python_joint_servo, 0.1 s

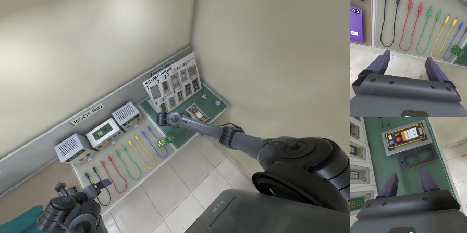R joints 16 18 -34 78 -19 -106 -39, 442 -284 66, -9 -58 -81, -99 11 4, 59. L joints -8 11 -6 128 38 -115 160, 370 269 227, 12 -10 -99, 9 -99 11, 94. Torso joints 600. Base. Head -40 66. Camera 206 -38 890, 31 -26 -91, -64 -77 0
right.servo_j([0.285, 0.314, -0.596, 1.368, -0.339, -1.843, -0.679])
right.gripper.move(0.059)
left.servo_j([-0.134, 0.197, -0.102, 2.227, 0.655, -2.013, 2.788])
left.gripper.move(0.094)
torso.move(0.600)
base.move(0.000, 0.000, 0.000)
head.move(-0.693, 1.150)

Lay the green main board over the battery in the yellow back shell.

right.servo_j([0.289, 0.329, -0.637, 1.376, -0.226, -1.839, -0.759])
